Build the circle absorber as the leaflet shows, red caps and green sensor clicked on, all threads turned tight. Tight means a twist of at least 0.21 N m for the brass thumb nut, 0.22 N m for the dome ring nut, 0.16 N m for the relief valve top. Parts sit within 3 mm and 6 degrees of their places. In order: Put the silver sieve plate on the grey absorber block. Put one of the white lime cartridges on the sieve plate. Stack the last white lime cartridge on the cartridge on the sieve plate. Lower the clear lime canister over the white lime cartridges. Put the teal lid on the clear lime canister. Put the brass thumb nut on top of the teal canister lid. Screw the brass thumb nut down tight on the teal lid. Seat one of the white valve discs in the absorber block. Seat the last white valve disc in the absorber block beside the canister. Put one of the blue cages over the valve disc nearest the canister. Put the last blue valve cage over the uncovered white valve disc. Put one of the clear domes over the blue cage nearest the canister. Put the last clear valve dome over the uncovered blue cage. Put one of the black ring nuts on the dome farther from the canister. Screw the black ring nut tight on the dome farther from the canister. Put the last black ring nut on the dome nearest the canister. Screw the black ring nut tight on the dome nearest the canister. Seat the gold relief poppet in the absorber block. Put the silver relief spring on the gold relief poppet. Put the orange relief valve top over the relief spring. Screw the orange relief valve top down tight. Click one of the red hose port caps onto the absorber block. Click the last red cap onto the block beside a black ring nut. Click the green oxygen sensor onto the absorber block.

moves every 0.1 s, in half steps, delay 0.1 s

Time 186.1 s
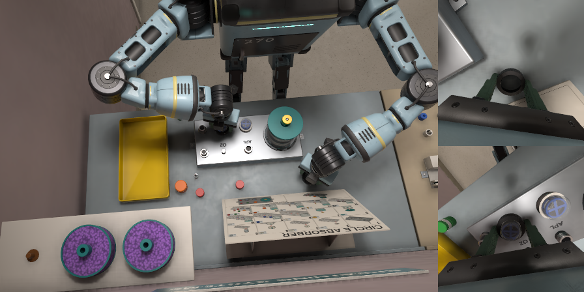C572 R494771349500600500594500466054e420694352 L570784308501600500581500442055e630703349

R501500501499610499500e499510501
R501500501499610499500
R503500500499610499500
R503500500499608499500e499510501
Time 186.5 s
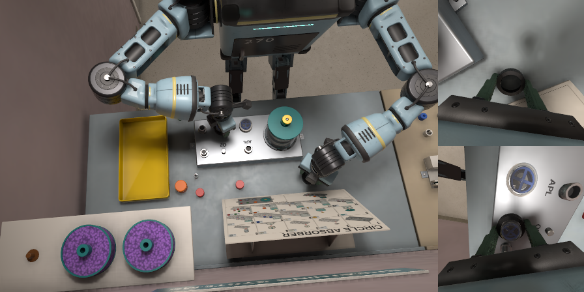C572 R494771349500600500538500408054e420696353 L570784308501600500581500442055e630703349

R503500500499608499500
R503500500499610499500
R503500500499610499500e501508501
R503500500499610499500
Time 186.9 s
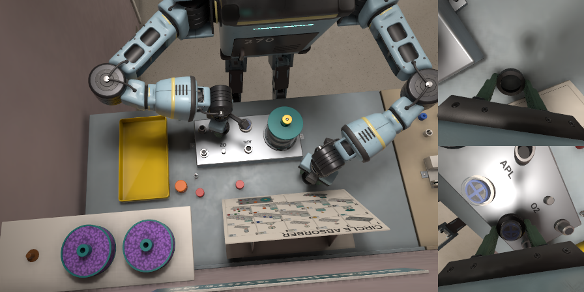C572 R494771349500600501457501410054e419699353 L570784308501600500581500442055e630703349

R503500500499610501500
R503500500499604501500
R503500500497580500500e501504499
R503500500497554500500
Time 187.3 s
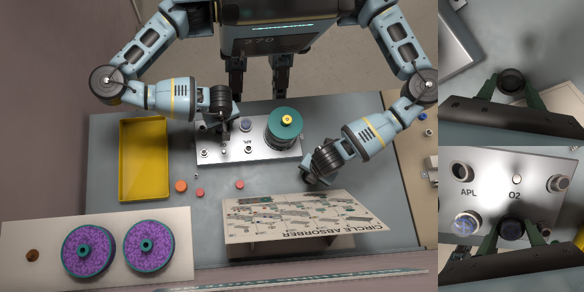C572 R494771349501600501406501466054e418702354 L570784308501600500581500442055e630703349

R503500500499542501500
R503500500500540500500
R503500500500542500500
R503500500499542501500
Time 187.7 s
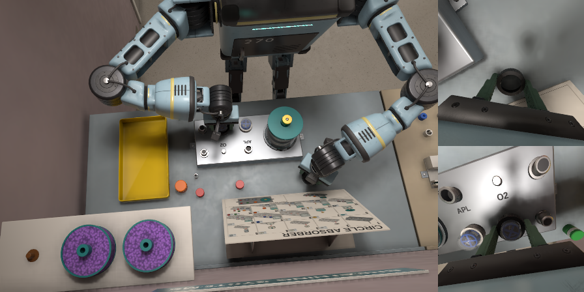C572 R494771349501600500400501499054e418702354 L570784308501600500581500442055e630703349

R503500500500542500500
R500500500500488500500
hold
hold
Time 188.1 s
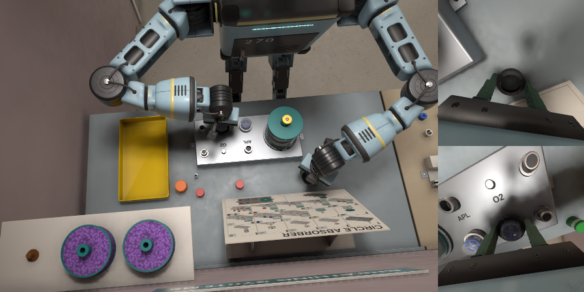C572 R494771349500600500400500507055e418703354 L570784308501600500581500442055e630703349

hold
hold
R501500501500494500511
hold
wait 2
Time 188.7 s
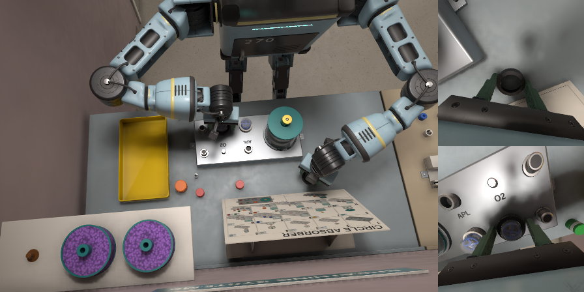C572 R494771349500600500400500505065e418703354 L570784308501600500581500442055e630703349

R499492499 L499492501
R500476497 L496474502
R499464486 L485458502
R498462466 L466450507500498500500
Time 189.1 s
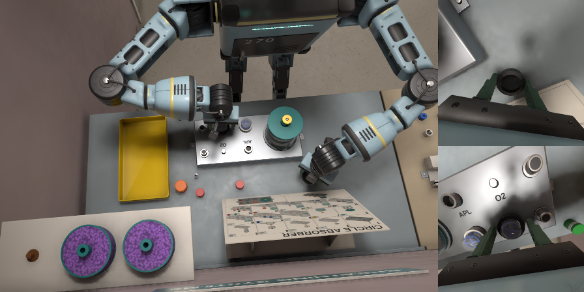C572 R494769349500600500400500504065e418702354 L570782308500600500581500442055e631701349

R497470441500500500494e503476497 L444450514500488500500
R495484415496500499500e508482494 L422456518500472500500
R490498400492498500490e507492493 L408464522500454500500
R480504396489494501500e504500496 L401470524500440500500
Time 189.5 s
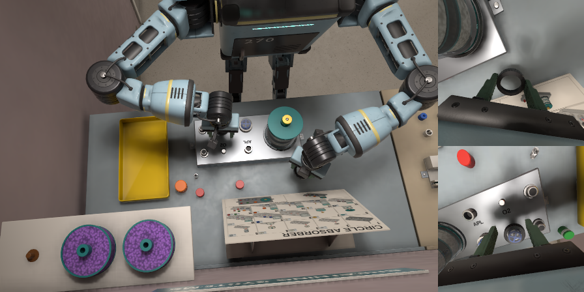C572 R494762337501600498400501504059e418698354 L558771311500600500587500451055e624696347

R472504397484494499495e497500503 L398470527500432500500
R462502399482494500500 L400472531500430500500
R455504400482494500495 L406472536500432500500
R451506402483494501500 L416476543500434500500
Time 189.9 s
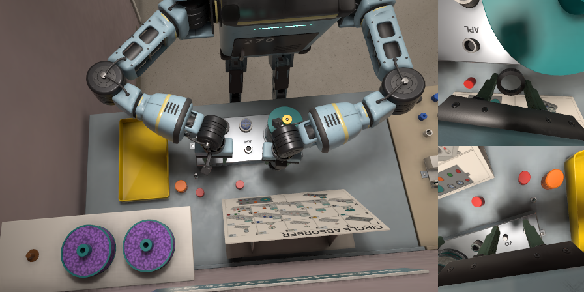C572 R488763314501599488400501500049e418697354 L536764317501600500600499498055e607693343

R447504404483494501495 L428476548500438500500
R445504405483494498500e492502506 L441478554500444500500
R444504407483494498495e493502505 L457480563500448500500e469476505
R443502408482494500500e497506503 L471480574499450501500
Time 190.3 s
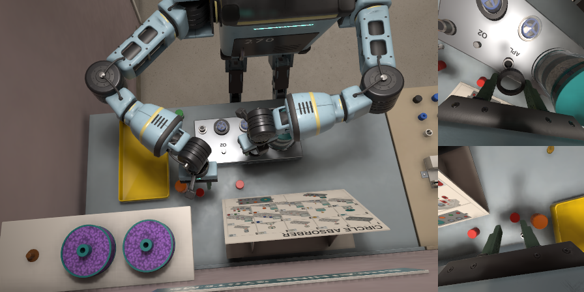C572 R476764292502597476400501495039e417699355 L520759328501600500590499543055e594690343

R444502410482494500496e501508499 L483486579499458501500
R445504408483494498500e508510494 L489498581501472501500
R445508408486494498500e514512491 L494514570503486500500
R444506410486496498500 L495530547
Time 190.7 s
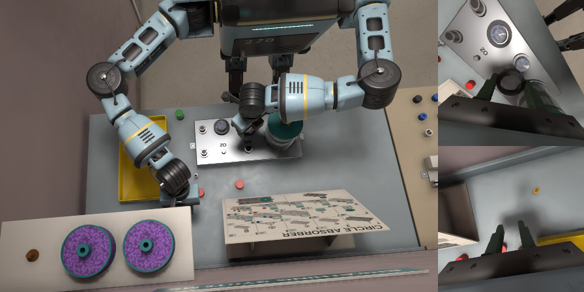C572 R463765272505593465400501490030e418701354 L515757345500600500573500568055e591685344

R450520421490498499500 L497542527
R458524433 L500534508
R472530453 L501526501
R486528474 L500514500
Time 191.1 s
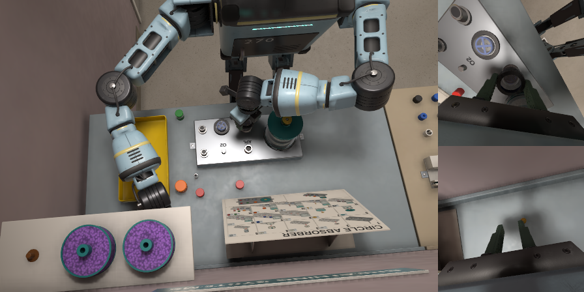C572 R452768255506591458401501488030e424705349 L515764352501600501572499570055e589688344

R497522489 L500506500
hold
hold
R500500500
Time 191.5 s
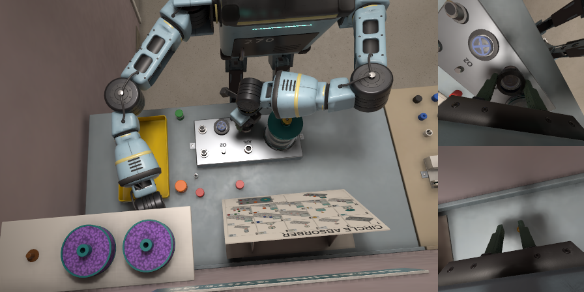C572 R450772251506591458401501488030e428708347 L515766352500600501572499570055e588689344

hold
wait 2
R500500500500498500500 L499504499
L499506499
L500508500
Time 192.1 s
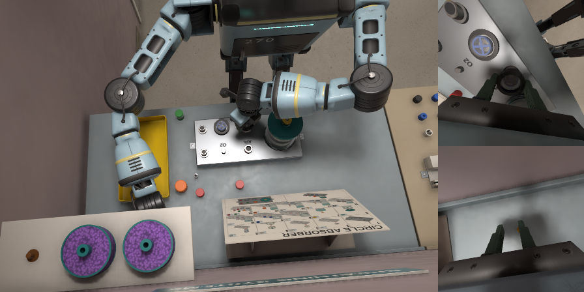C572 R450772251506590458401501488030e428708347 L514766352500600501572499570055e588689344

L500510500
L500510500
L500510500
L500510500
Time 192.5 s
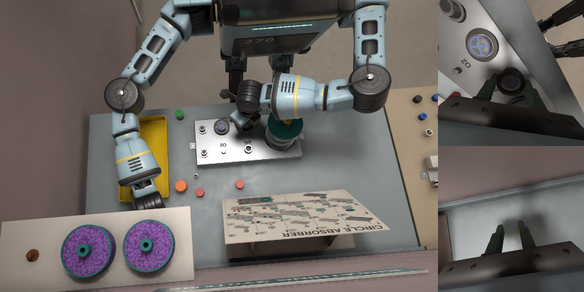C572 R450772251506590458401501488030e428708347 L515768352500600501572499569055e588690344

L500510500
L500510500
L500508500
hold
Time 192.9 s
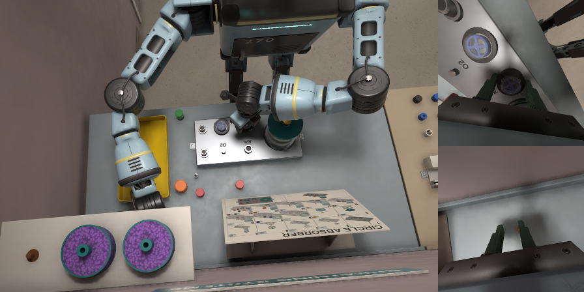C572 R450772251506590458401501488030e428708347 L515770352500600501572499570055e588692344

hold
R486504504500504500500 L499502499500546500500
R474510509500508500494 L499502499500592500500
R475520507500506500500 L499502499500608500500
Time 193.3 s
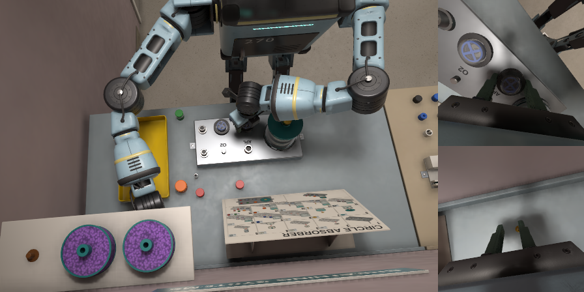C572 R448773252505590458401501490030e427708348 L515771352500600501586499551055e588692344

R486526504500504500497 L499502499500610500500
R494522500 L499502499500610500500
R499516499500500500479 L499502499500610500500
R500508500 L499502499500610500500e500498500
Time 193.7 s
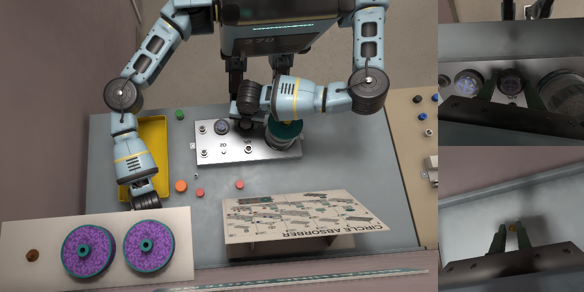C572 R446777252504590457400501492014e426710349 L515771352501600500596500471055e588693344

L499502499501612501500
L497502497503612500500
L496502499501610499500
L496502499501610501500
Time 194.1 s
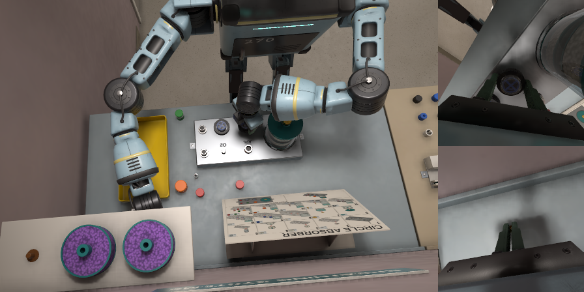C572 R446778253504590457400501492005e426710349 L515771352501600500543500410055e588694344

L497502500501612501500
L497502500503612500500
L497502500503610500500e497498500
L497502500503610500500
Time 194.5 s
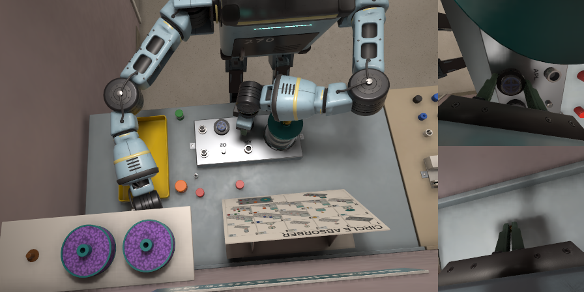C572 R446778253504590457400501492005e426710349 L515771352501600500462500408055e589694344

L496502502503610500500
L496502502503610500500
L497502503504612498500
L497502503503612497500
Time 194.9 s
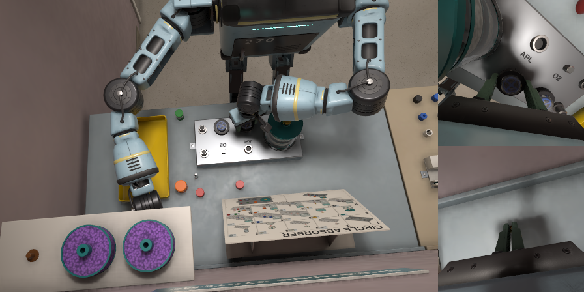C572 R446778253504590457400501492005e426710349 L515771352500600499406500466055e589694343

L499502501503610497500
L499502501503610497500e494498500
Re503494497 L499502501501610499500
L499502501501610499500
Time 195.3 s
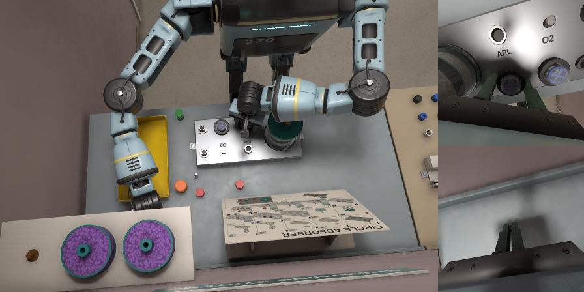C572 R446778253504590457400501492005e426710349 L515771352499600500412499547055e589695343

L499502501500610497500
L499502501500610497500
L500502500500594497511
L500502500499518499500
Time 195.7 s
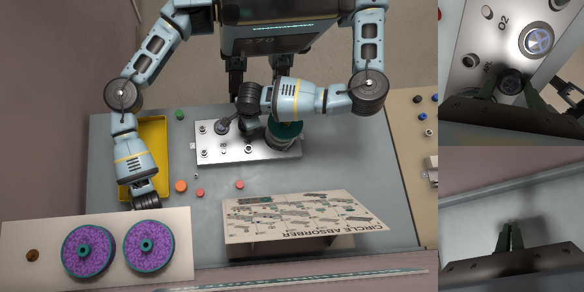C572 R446778252504590457400501492005e426709349 L515771352500600501475499597055e589695343

L500500500499436499500
L500500500500398500500
L500500500500392500500e500494500
L501500499500392500500
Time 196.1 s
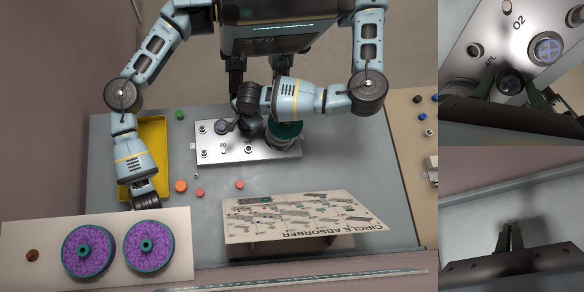C572 R446778252504590457400501492005e426709349 L514771352500600500435500576066e589696343

L500500500500392500500
L500500500500392500500
L500500500500392500500
L500500500500392500500
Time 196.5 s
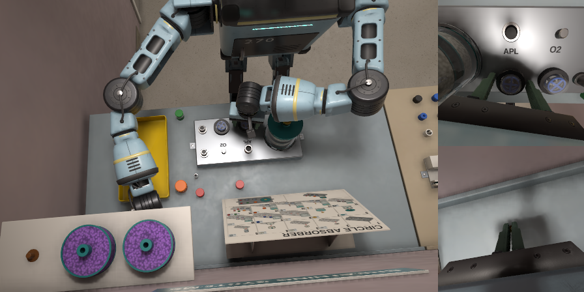C572 R446778252504590457400501492005e426709349 L515771352500600501400500504066e589695343

L500500500499392499500e497492500
L500500500499392499500
L499500499500392500500
L499500499499392501500
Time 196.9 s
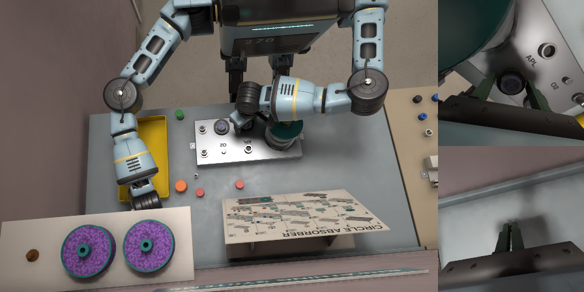C572 R446778252504590457400501492005e426709349 L515771352501600501429501429066e588694344

L500500500499392501500
L500500500500392500500
L500500500500392500500e496494502
L500500500499392499500
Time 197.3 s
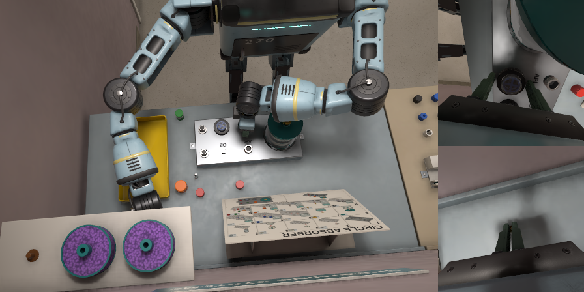C572 R446778252504590457400501492005e426709349 L515771352500600501504501400066e589695343

L500500500499392499500
L500502500500392500500
L500500500500394500500
L499500499500394500500
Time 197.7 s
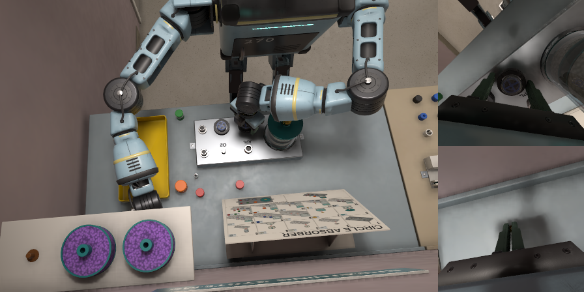C572 R446778252504590457400501492005e426709349 L515771352501600501576500435066e588694344

L499500499500392500500e497492500
L500500500499392499500
L500500500499392499500
L500500500499392501500
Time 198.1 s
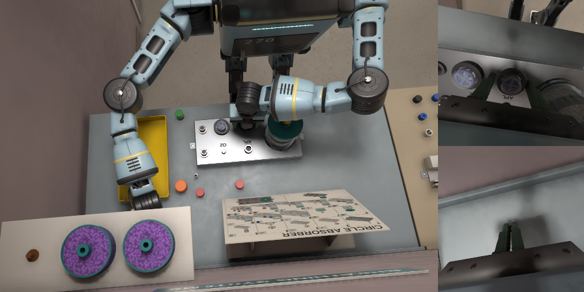C572 R446778252504590457400501492005e426709349 L515771352501600501599499511066e588693344

L500500500499392501500
L500500500500392500500
L500500500500400500500
L500502500500438500500
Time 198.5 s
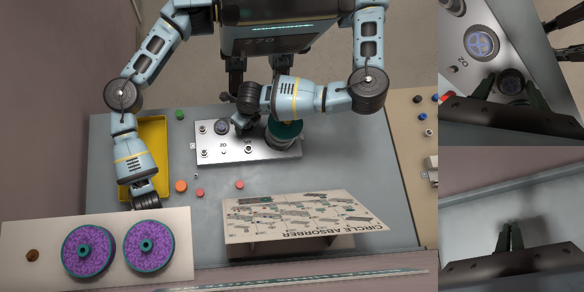C572 R446778252504590457400501492005e426709349 L515771352500600500560500580066e588692344

L501502499500478500500
hold
hold
L500500500501546499483
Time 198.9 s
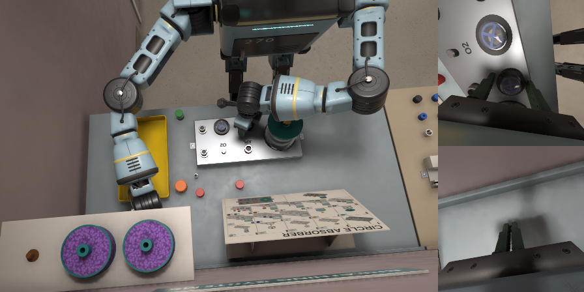C572 R446778252504590457400501492005e426709349 L515771352500600500544500590066e588692344

L500500500501592499500e497498500
L497500500500608500500
L497500500500608500500
L497500500501608501500
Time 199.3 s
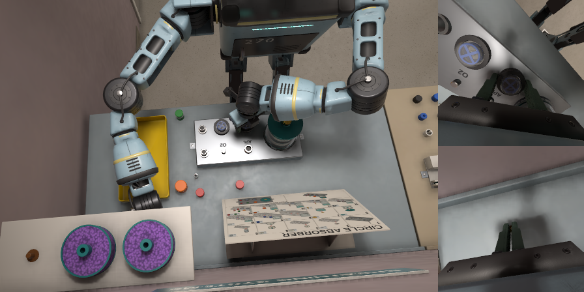C572 R446778252504590457400501492005e426710349 L515771352501600500589499545055e588692344

L497500500501608501493
L497500500500608500500
L497500500500608500500
L497500500501610501500e499498501
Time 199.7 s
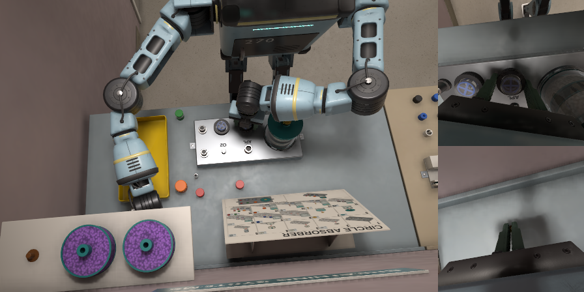C572 R446778252504590457400501492005e426710349 L515771352501600500594500465055e588694344

L497500500503610500500
L497500500501608499500
L497500500501608501500
L497500500501608501500
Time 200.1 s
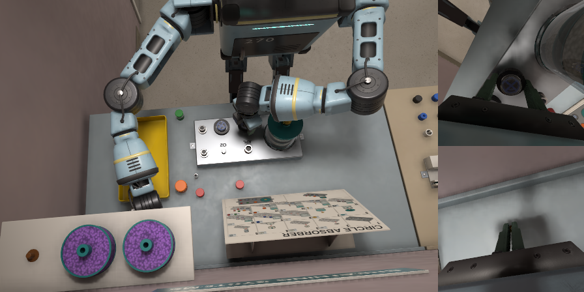C572 R446778252504590457400501492005e426709349 L515771352501600500537500407055e588694344

L497500500501608501500
L497500500501608501500
L497500500503608500500
L497500500503610500500
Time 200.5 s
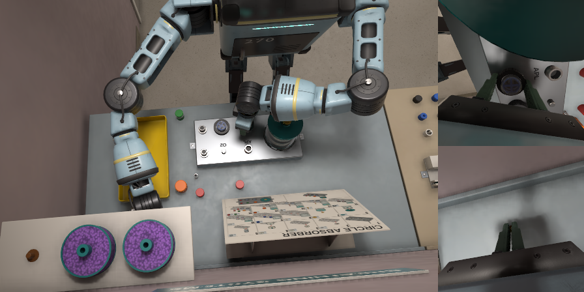C572 R446778252504590457400501492005e426709349 L515771352501600500457500409055e588695344

L497500500503610500500e500498500
L499500501503608500500
L499500501501608499500
L499500501503608497500
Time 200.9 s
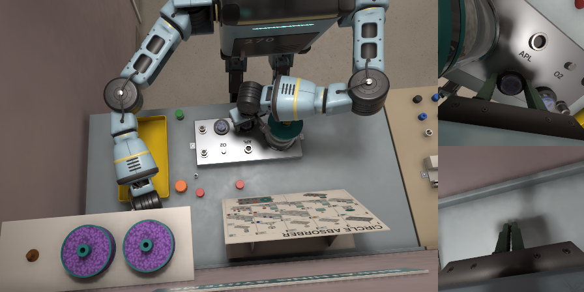C572 R446778252504590457400501492005e426709349 L515771352500600500405500470055e589695344

L499500501503608497500
L497500500501608499500
L497500500501608499500
L500500500501608499500
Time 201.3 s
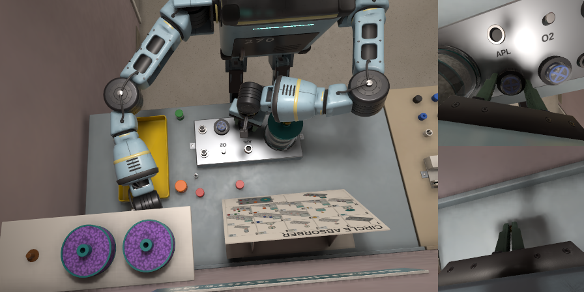C572 R446778252504590457400501492005e426709349 L515771352500600500413499550055e589696343

L499500499500608500500e494494500
L497500500500608500500
L497500500500594500510
L497500500500518500500
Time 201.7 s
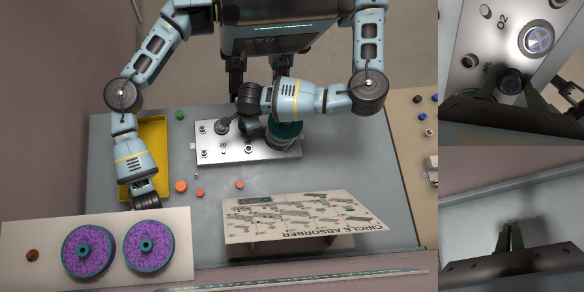C572 R446778252504590457400501492005e426709349 L515772352500600501476499597055e589695343

L500500500499436499500
L501500499499398499500
L500500500500392500500
L500500500500392500500
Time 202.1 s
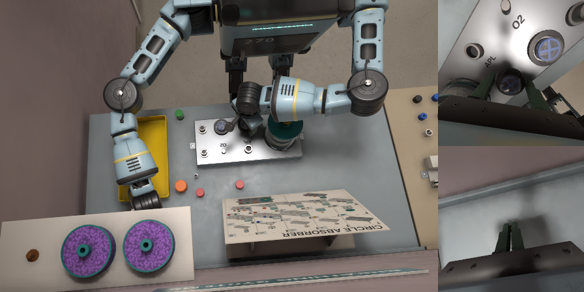C572 R446778252504590457400501492005e426709349 L515771352500600500436500577065e589696343

L501500499500392500500e500492500
L500500500500392500500
L500500500500392500500
L499500499500392500500
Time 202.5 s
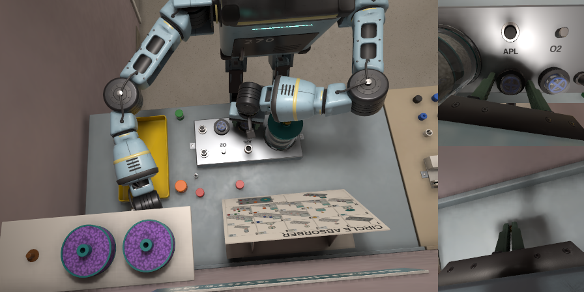C572 R446778252504590457400501492005e426709349 L515771352500600501400500506065e588695343

L499500499499392499500
L500500500499392499500
L500500500499392501500
L500500500499392501500
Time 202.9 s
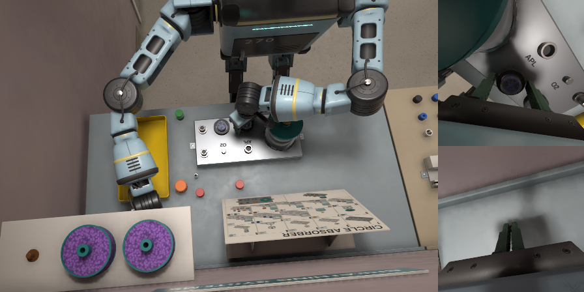C572 R446778252504590457400501492005e426709349 L515771352501600500428501430065e588695344

L500500500500392500500e497494500
L500500500500392500500
L499500499500392500500
L499500499500392500500
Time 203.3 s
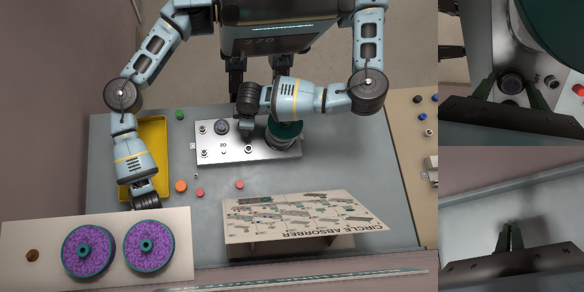C572 R446778252504590457400501492005e426709349 L515771352500600501502501400065e588694343

L500500500499392499500
L500500500499392499500
L500500500500394500500e499492501
L500500500500392500500
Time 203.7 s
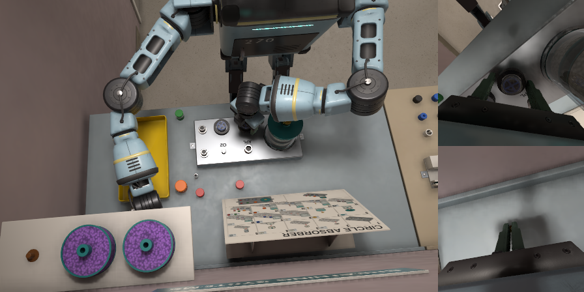C572 R446778252504590457400501492005e426709349 L515771352501600501575500434065e588695343

L501500499499392499500
L500502500500392500500
L499500499500392500500
L500500500500392500500
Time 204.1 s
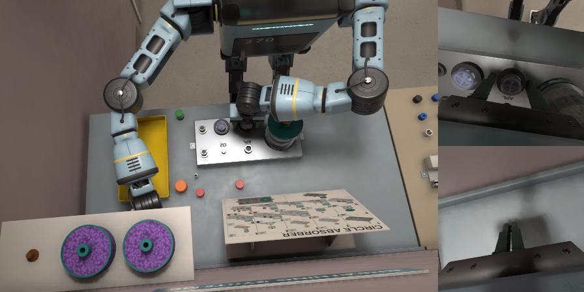C572 R446778252504590457400501492005e426709349 L515771352500600501600500510065e588694344

L500500500499392499500
L500500500499392499500
L500500500500400500500e497492500
L500500500500438500500
